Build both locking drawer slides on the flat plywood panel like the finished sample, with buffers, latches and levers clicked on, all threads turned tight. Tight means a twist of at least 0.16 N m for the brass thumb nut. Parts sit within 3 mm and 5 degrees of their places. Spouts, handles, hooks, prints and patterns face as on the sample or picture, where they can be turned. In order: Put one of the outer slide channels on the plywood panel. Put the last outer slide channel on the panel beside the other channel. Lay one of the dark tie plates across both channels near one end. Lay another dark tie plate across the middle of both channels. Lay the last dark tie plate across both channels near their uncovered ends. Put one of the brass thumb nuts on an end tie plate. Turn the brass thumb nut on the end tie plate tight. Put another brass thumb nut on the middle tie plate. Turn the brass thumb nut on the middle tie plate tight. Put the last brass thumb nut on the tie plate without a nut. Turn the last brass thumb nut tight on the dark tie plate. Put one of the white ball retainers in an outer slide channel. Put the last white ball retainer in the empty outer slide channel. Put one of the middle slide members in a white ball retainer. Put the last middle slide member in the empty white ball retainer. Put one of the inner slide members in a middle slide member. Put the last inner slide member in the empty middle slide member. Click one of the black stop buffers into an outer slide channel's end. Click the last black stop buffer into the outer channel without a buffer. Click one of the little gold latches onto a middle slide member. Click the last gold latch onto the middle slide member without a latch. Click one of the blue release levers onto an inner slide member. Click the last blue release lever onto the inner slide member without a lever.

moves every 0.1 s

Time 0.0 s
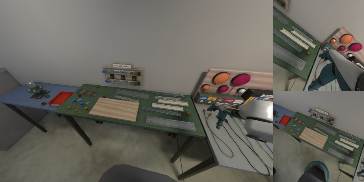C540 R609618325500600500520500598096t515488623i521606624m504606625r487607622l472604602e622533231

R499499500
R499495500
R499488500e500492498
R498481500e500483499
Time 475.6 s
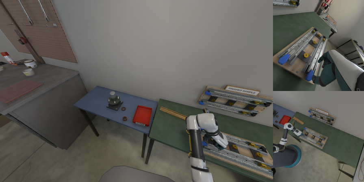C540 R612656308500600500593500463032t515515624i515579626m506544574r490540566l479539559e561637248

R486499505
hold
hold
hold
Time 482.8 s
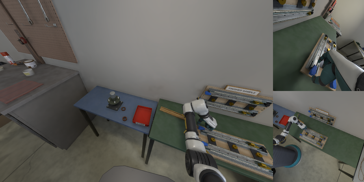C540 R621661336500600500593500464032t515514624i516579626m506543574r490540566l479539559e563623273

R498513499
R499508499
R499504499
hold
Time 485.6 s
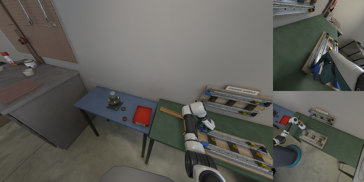C540 R621666336500600500593500464019t515522625i515569626m506543566r491540558l479539553e563624272

R498498497
hold
Rm500501498r500501499l500501499
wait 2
Rt500511498i501489498
Rt500501500i500499500m500499501r500499501l500499501
Rt500498500i500502500
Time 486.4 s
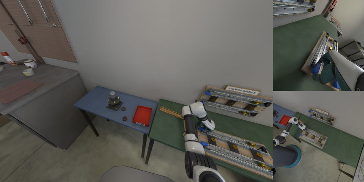C540 R621666335500600500593500464021t515521625i515570626m506544563r490541557l479541552e563624271

Rt500496500i500504500
Rt500490499i500511499m500500503r500500502l500500502
Rt500479499i500522499m500500506r500500503l501499502
R499498499i500520500m500500506r500499504l501499505
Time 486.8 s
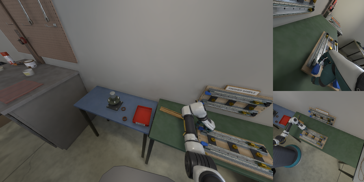C540 R621666335500600500593500464043t515507624i515586625m506543568r490540560l479539554e563624271

Rt500488500i500513500m500500506r500498503
Rm500500505r500500502
Rr500500502l500500503
Rl500500502
Rr500500502
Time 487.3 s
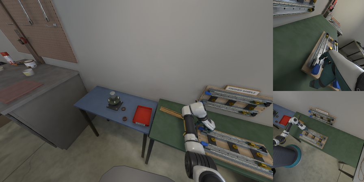C540 R621666335500600500593500464055t515499624i515594625m506543574r490539564l479539559e563624271

R498494499
R498486499r500501501
R500477496500499500500r500501501
R502471491500498500500
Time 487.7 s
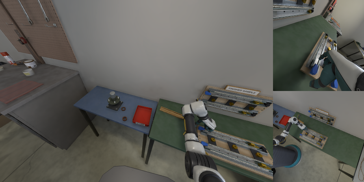C540 R620661335500600500593500464055t515499624i515594625m506543574r491540565l479539559e563624271

R505469480500496500500
R509473466500492500500
R513476454500490500500
R514478449500489500500
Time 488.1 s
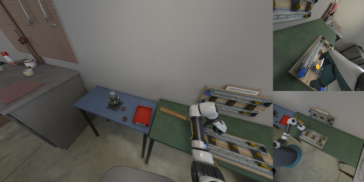C540 R624651323500600500596500473055t515499624i515594625m506543574r491540565l479539559e569629260

R514478451500489500500
R513479454500490500500
R510482463500492500500
R506487475500494500500
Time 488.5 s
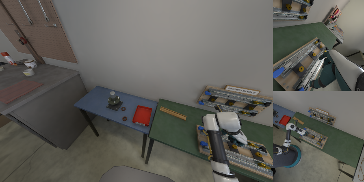C540 R630644306500600501599500486055t515499624i515594625m506543574r491540565l479539559e581631241

R502492487
hold
R499498499499500500500
hold
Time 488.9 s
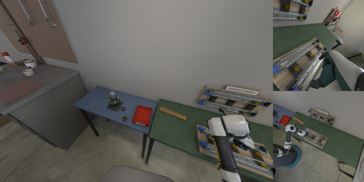C540 R630642303500600500599500489055t515499624i515594625m506543574r491540565l479539559e585630236

hold
hold
hold
hold
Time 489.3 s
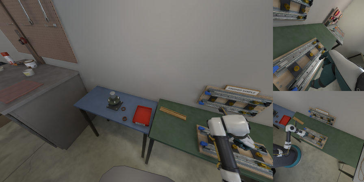C540 R631642303500600500599500489055t515499624i515594625m506543574r491540565l479539559e585630236

hold
hold
hold
hold
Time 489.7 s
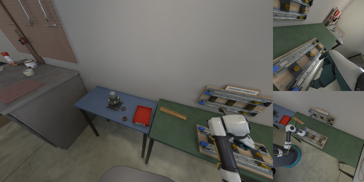C540 R631642303500600500599500489055t515499624i515594625m506543574r491540565l479539559e585630236

done
